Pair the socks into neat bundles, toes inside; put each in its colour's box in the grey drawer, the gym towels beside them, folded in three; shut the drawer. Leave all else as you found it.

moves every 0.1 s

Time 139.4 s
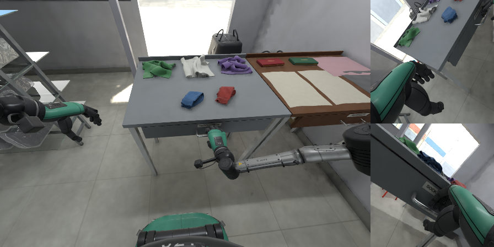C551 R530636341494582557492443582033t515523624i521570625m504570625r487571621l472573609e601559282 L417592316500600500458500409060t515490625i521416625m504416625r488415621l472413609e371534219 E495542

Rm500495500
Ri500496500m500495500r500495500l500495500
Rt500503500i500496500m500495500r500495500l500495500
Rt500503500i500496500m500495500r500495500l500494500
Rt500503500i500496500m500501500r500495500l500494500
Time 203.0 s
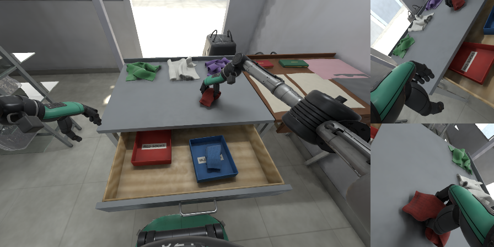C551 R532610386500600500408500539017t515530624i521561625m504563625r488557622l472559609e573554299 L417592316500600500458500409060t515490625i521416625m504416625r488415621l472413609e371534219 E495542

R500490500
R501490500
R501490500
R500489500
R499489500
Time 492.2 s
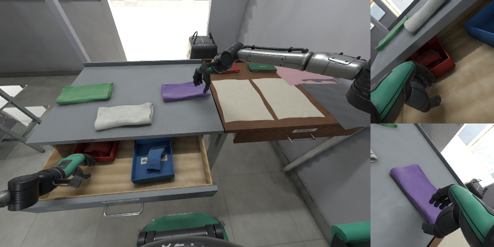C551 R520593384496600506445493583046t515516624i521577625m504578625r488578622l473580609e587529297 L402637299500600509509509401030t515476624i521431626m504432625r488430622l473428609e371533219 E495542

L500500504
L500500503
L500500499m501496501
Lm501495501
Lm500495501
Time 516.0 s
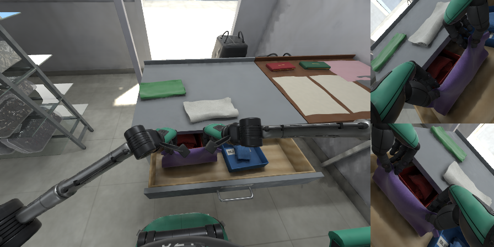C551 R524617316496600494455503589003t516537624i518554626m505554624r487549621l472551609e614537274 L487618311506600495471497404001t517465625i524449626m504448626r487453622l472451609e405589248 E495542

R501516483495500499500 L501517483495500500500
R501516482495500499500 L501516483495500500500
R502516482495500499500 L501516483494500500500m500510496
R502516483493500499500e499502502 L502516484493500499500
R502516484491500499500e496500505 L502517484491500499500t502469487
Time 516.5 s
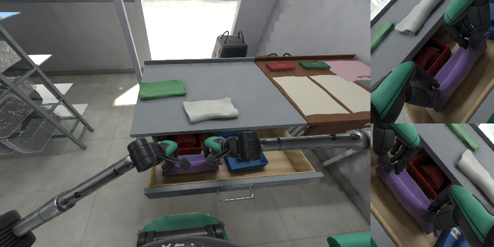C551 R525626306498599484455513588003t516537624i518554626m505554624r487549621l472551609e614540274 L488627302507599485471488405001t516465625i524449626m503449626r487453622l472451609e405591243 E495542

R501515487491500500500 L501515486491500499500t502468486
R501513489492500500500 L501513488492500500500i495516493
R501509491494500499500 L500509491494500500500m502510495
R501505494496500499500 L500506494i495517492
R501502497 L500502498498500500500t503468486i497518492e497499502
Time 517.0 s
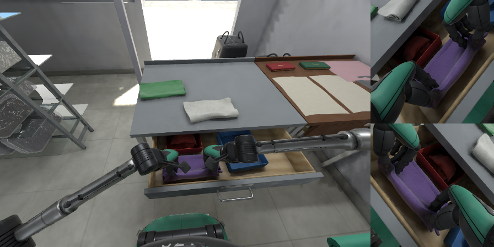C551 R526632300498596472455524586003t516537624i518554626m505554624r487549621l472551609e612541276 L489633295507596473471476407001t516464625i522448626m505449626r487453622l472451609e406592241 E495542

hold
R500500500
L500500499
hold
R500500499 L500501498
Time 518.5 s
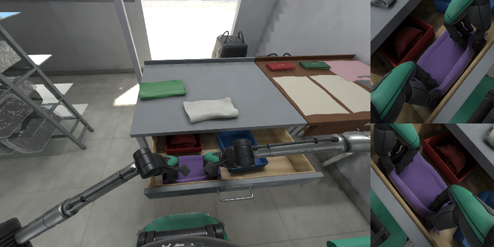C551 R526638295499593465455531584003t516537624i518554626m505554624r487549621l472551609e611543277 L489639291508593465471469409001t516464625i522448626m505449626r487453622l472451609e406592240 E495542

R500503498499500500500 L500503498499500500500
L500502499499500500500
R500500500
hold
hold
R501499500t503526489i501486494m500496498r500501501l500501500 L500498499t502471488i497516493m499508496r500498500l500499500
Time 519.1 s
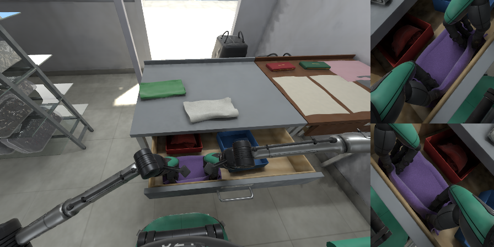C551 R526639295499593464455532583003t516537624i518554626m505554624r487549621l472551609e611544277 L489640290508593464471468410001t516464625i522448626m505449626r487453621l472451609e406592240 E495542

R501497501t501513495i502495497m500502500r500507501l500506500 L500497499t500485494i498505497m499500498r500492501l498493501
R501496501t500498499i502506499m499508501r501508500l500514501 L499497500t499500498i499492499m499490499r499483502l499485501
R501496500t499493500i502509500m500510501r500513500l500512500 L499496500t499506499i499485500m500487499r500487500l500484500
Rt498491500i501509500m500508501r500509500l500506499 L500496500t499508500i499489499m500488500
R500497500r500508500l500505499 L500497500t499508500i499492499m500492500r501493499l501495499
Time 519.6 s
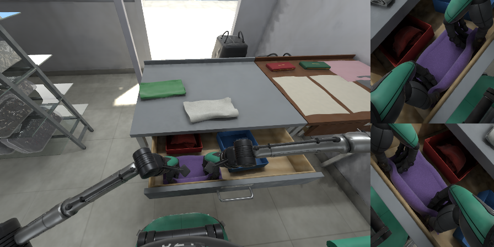C551 R527637295499593464455532583017t515531624i521563625m504564625r487561622l472563609e611543277 L489638290508593464471468410017t515469624i521436626m504437625r487439622l472435610e405592240 E495542

R500496500t500497500i500502500m500501500 L501496500t500503500i500499499m500498500r500496500
R500494499t500500501r500502500 L500494500i500501500m500501500
R500492499t500501500i500499500e501494500 L500492499t500496500i500499500m500499500r500502500l500501500
R500489499t500501500 L500490499t501487497i500504499m500502499r500503500l500503500
R500487499 L500487499t500499500i500501500m500501500r501500500l500499500
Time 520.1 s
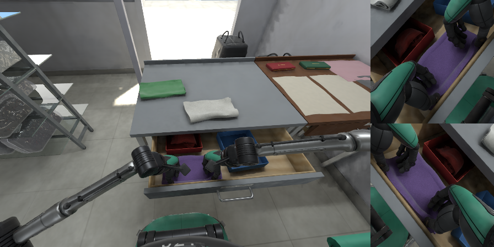C551 R527633295499593464455532583021t515529624i521565625m504565625r487565622l472567609e612541276 L489635290508593464471468410019t515468624i521434625m504434625r487437622l472434609e405592241 E495542

R500486499 L500485499t501496499i500503500m500502500r500503500l500503500
R500485499501500500500 L500485500501500500500t501490497i500506499m500504499
R500484500502500500500 L500484500503500500500t500504501i500500501m500500501r500499500l500499500
R500484501503500500500 L500484500503500500500i500498501m500499501r500497500
R500485501503500501500 L500485500503500500500
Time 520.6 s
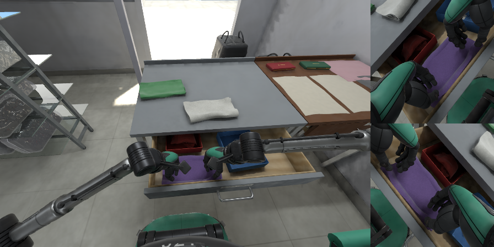C551 R527625295499594467455529584021t515529624i521565625m504565625r487565622l472567609e615538273 L489627290508594467471471409014t516466623i521437625m504437625r488437622l473434609e405591242 E495542

R500487501502500501500 L500487501502500501500
R500489501502500500500 L500489502502500501500
R499492501 L500491501502500500500
R499495501501499500500 L500494501
R500497501
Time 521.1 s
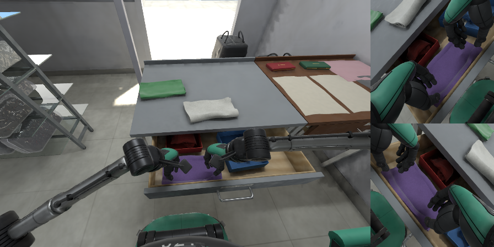C551 R526620295498595470455526585021t515529624i521565625m504565625r487565622l472567609e616537271 L489621290508595471471474408019t515470624i521436626m504436625r488435622l473433609e405590243 E495542

hold
hold
hold
R501495503501500500500t500494500i500506500m500506500r500506500l500506500 L500494503501500500500t500506500i500495500m500495500r500494500l500495500
R502489507502500500500t500488500i500512500m500511500r500512500l500512500 L501488507502500500500t500511500i500489500m500489500r500489500l500489500
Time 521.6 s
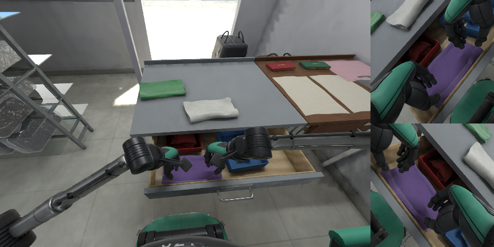C551 R527619297498596471454525585026t515526624i521567625m504568625r487568622l472570609e617536270 L489620292508596472471475408024t515473624i521433626m504433625r488433622l473431609e405590244 E495542

R505482512504501500500t500486500i500514500m500514500r500512500l500514500 L502482512504500500500t500515500i500486500m500486500r500486500l500486500
R507477517505500501500r500509500l500508500 L503477517505500501500
R510475525507500501500l500504500e507489488 L505474524506500501500
R513477531508499501500m500501500 L507476529508500501500
R515481535508499501500 L510480532509499501500
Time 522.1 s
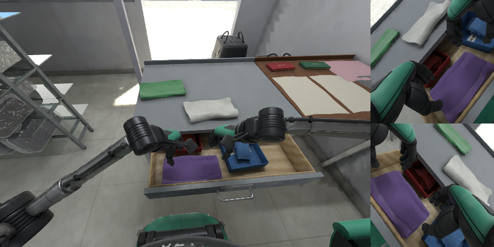C551 R532607309497598482454514587050t515514624i521579625m504579625r487579622l472582609e620532265 L492608304507598483471486405050t515486624i521421626m504421626r488421622l473419609e410589253 E495542

R516485536509498501500 L513483533509498501500
R518488537509498501500 L516486533509497501500e518494524
R519491537509498501500 L518488532509497501500
R519492538509498501500 L519490532509497501500
R519493538509498501500 L520491533509498501500
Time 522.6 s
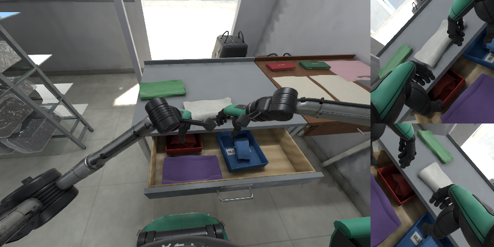C551 R542601330496600498450499587050t515514624i521579625m504579625r487579622l472582609e622532261 L500601322505600499476500403050t515486624i521421626m504421626r488421622l473419609e420586265 E495542

R519495538509498502500 L521493534510498501500
R519497538508498502500 L520495535509498501500
R518499538507498501500 L519499536507498501500
R516502538505499500500e494496513 L517503536506498500500
R514505534503499500500e492495516 L514507533
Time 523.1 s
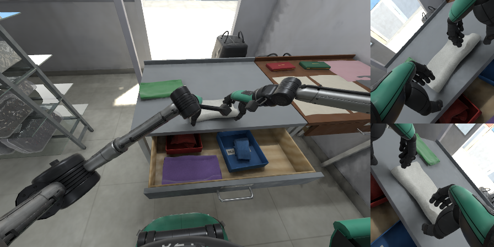C551 R551601351494599510447489584050t515514624i521579625m504579625r487579622l472582609e620532264 L510601342503599511480512403050t515486624i521421626m504421626r488421622l473419609e432583274 E495542

R511506529 L510509528
R508506520 L507509520
R505504513 L505506513
R502501506
L501501501
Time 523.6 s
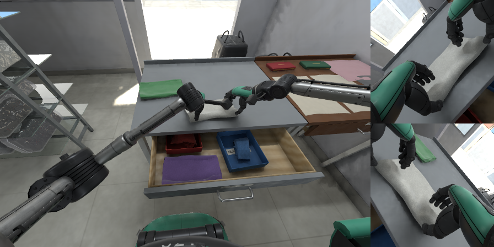C551 R554603359494599510447488584050t515514624i521579625m504579625r487579622l472582609e617531269 L513604350503599512480512403050t515486624i521421626m504421626r488421622l473419609e437581276 E495542

hold
hold
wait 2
R500501499 L500501499
R500503498 L500502498
R500505496 L500504498
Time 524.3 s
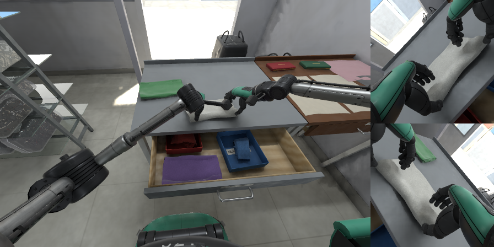C551 R554604359494599510447488584050t515514624i521579625m504579625r487579622l472582609e617531269 L514605350503599512480512403050t515486624i521421626m504421626r488421622l473419609e437581276 E495542

R500506496 L500506498
R500508497 L500508498
R500509498 L500509499
R500509499 L500509500
R500508500 L500508500
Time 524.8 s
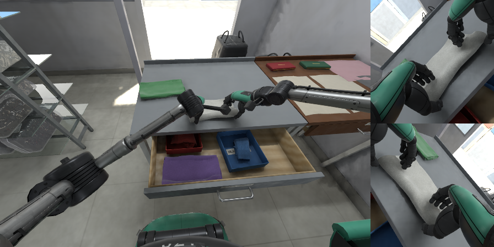C551 R554608357494599510447488584050t515514624i521579625m504579625r487579622l472582609e617532269 L514609349503599512480513403050t515486624i521421626m504421626r488421622l473419609e437583275 E495542

R500505500 L500505500
R500503500 L500503499
hold
L500500500
hold
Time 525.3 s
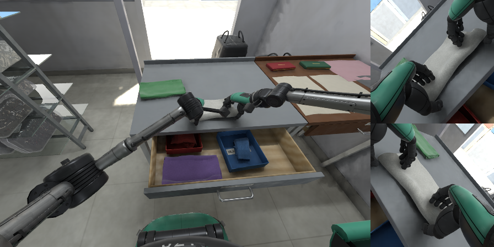C551 R554610358494599510447488584050t515514624i521579625m504579625r487579622l472582609e617533270 L514611349503599512480512403050t515486624i521421626m504421626r488421622l473419609e437583274 E495542

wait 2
R500501500 L500501500
R500502500 L500502500
R499503500 L500503500
R499503500 L500502500
R500503500 L500503500
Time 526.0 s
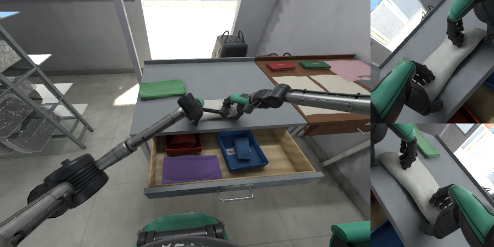C551 R554611358494599510447488584050t515514624i521579625m504579625r487579622l472582609e616533271 L514612349503599512480513403050t515486624i521421626m504421625r488421622l473419609e437584274 E495542

R500503500 L500503500
R500503500 L500503500
L500503500m500499500
hold
Rr500501500
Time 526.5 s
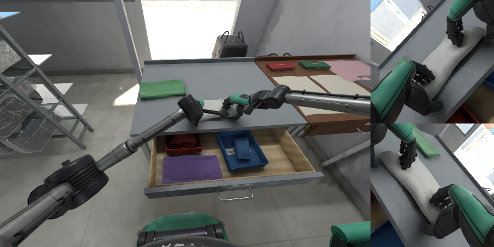C551 R554611358493599511447487584050t515514624i521579625m504579625r487580622l472582609e616533271 L514613350503599512480513403050t515486624i521421626m504421625r488421622l473419609e437584274 E495542

Ri499500500m500501501 L500501501
hold
Rt500503500i500497500m500498500r500497500l500497500 Lt500497500i500503500m500502500r500503500l500502500
R500502501t500505500i500495500m500495500r500495500l500495500 L500501501t500495500i500505500m500505500r500505500l500505500
R499502502t500505500m500495500r500495500l500495500 L500501502t500495500i500505500r500505500
Rt500504500i500495500m500495500r500495500l500495500 L501501502t500496500i500505500m500505500r500505500l500505500
R499502501t500504500i500495500m500495500r500495500l500495500 L501501502t500496500i500506500m500505500r500505500l500505500
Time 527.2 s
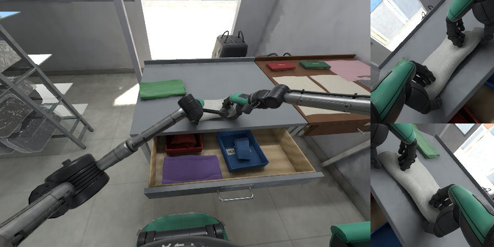C551 R553611359493599511447487584040t515519624i521574625m504574625r487574622l472575609e616533271 L514613350503599513480513403040t515481624i521426626m504426625r488426622l473424609e438584274 E495542

R499502501t500504500i500495500m500495500r500494500l500495500 L500501502t500496500i500506500m500505500r500505500l500505500
R499502501t500504500i500495500m500495500r500494500l500495500 L500501502i500506499m500505500r500505500l500505500
R500503501t500504500i500495500m500495500r500494500l500495500 L500501502t500497500i500507499m500505500r500506500l500505500
R500503502t500504500i500495500m500495500r500494500l500495500 L500502502t500496500i500506500m500505500r500506500l500505500
Rt500504500i500495500m500495500r500494500l500495500 L500502503m500504500r500506500l500505500
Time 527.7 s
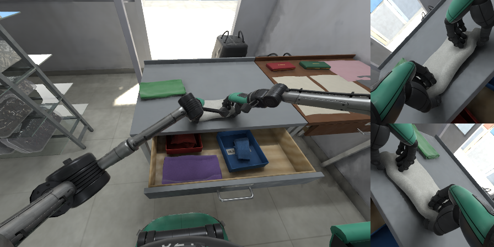C551 R553611360493599511447487584028t515525624i521568626m504568625r487566622l472568609e615533272 L514613352503599513480513403028t515476624i521433626m504433625r488434622l473432609e438583274 E495542

R500503501t500504500i500495500m500495500r500494500l500495500 L500502503t500496500i500505500m500504500r500506500l500505500
R500503501t500505500i500494500m500495500r500494499l500495500 L500502502t500496500i500506499m500504500r500506499l500505500
R499503501t500505500i500494500m500495500r500494499l500495500 L500502502t499496500i500506500m500504501r500506499l500505500
R500503501t500505500i500494500m500495500r500494500l500495500 L500503502t499495500m500504501r500506499l500505500
R500503501t499505500i500493500m500495500r500495500l500495500 L500503502t499495500i500505500m500504500r500505500l500505500
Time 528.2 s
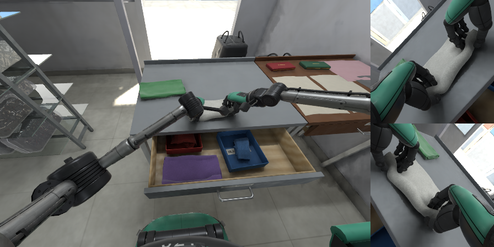C551 R552611361493599511447487584017t516530625i521562626m504562626r487557622l472560609e615533273 L514613353503599513480513403017t516472625i521439626m504439625r487441622l473440609e439583275 E495542

R500503501t499506500i500493500m500495500r500495500l500495500 L500503502t499495500i500507500m500505500r500505500l500505500
R500504502t499506500i500492499m500494500r500494500l500495500 L500503502t499494500i500507500m500505500r500505500l500505500
R500504502t500508499i500491498m500494499r500494500l500495500 L501503502t499493499i500508499m500505500r500506500l500505500
R500503501t500504499i500491499m500494500r501494500l500495500 L501503502t499492499i500509498m500506499r500506499l500505500
Ri500497499m500494499r501495499l500495500 L500503502t499496499i500509498m500506499r500507499l500506500
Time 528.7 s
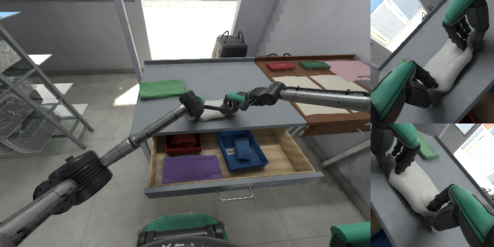C551 R551611362493599511447487584011t516530626i521555627m504557626r487550622l472552609e614533274 L515612354503599513480513403009t516469625i521446626m504444626r487448622l473448610e440582276 E495542

R500504500i500498498m500493499l500496500 Li500503499m500506500
R500504500t500508498i500495498m500497498 L500503500m500506500
R501503500t501519495i499489496m501496498 Lt499493498i499503499m500501499
Rt502529490i499483494m501494496 Lt500482495i499509497m501504497
Rt503535486i498480492m501491496 Lt501471490i499514494m501507496
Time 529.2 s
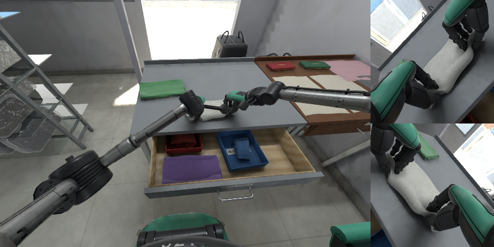C551 R551611362494599511447487584006t516533625i522552626m504555625r488548622l472549609e614533275 L515612354503599513480513403007t516470625i521450626m504447625r487451622l473451609e440582276 E495542

Lt503465486i498518492m501509496
hold
Lt502466486
Rt502533486i497482492 Lr501502500
L499502501m501509496
R500499500m500491496 L499498501t502466486
R501494501 L499493502
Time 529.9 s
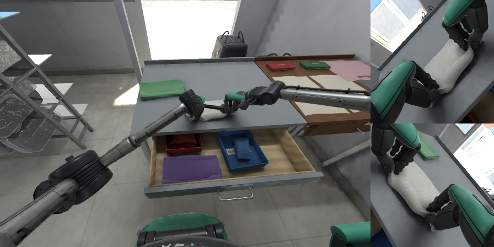C551 R551610362494599510447488584004t516534625i521552626m504554625r488548621l472549609e614533274 L515611354503599512480513403004t517468625i522450626m504448625r488452622l473451609e440582276 E495542

R501487503i498481492 L499486503i496518492
R500479504 L500479503
R499473502 L500474502
R500470501 L500471502
R500469501 L500469501500501501500
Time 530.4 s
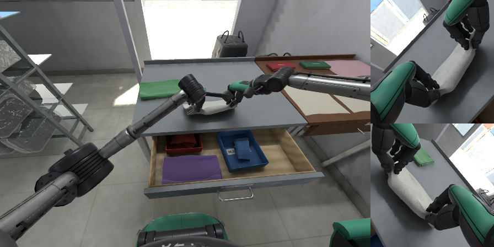C551 R552598363494599510447488584003t515534625i520551626m503553625r488547621l472549609e615531272 L515599355503599512480513403003t517468625i523450625m504448626r488453622l473451609e441579279 E495542

R499469501500501500500e502490496 L500469500
R498470499499501500500e502490496 L499469499499501500500
R497470495498501500500e502492496 L497470496498501500500
R495472491498501500500t504533486e502493496 L495472492498501500500
R493474487498502500500 L493474489498502500500
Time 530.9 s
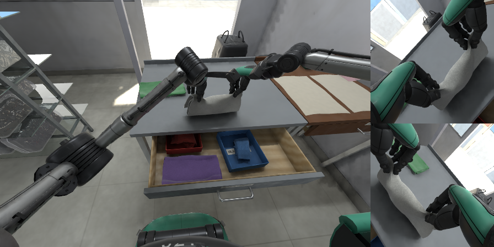C551 R550582360494599509449489585003t515534625i520551626m503553625r488547621l472549609e617526269 L513583353503599510478511403003t517468625i523450625m504448626r488453622l473451609e441573282 E495542

R489480483497502499500 L488480486497502499500e488494502
R485484480497502499500 L484484483497502499500e480492501
R481489479497501499500 L480489482497501500500e472489502
R479493479497501500500 L478493482496501500500e468488501
R478495480497501500500 L477496482496502500500e471494497
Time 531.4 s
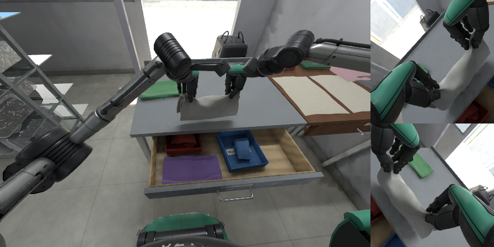C551 R541576349495600504452494587003t515534625i520551626m503553625r488547621l472549609e617523268 L504577344504600505475506403003t517468625i523450625m504448626r488453622l473451609e430569284 E495542

R477496480497501500500 L478496482497502500500e476500493
R478498479497501499500 L478499480497501500500
R479499478497501499500i499481492 L478500480497501500500
R480501477497501500500 L479501479497501500500
R481502477497501500500 L480502479497501500500
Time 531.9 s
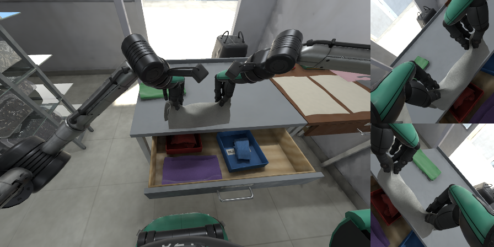C551 R529575338495600499453499588003t515534625i521550626m503553625r488547621l472549609e615521271 L492577333505600501473502404003t517468625i523451625m504448625r488453622l473451609e418571278 E495542

R483503480 L484503481m500509496
R486503483 L486503484498501500500
R490503487499500500500 L490503488
R494502491 L494502492t502465486
R497501495499500500500 L497501496
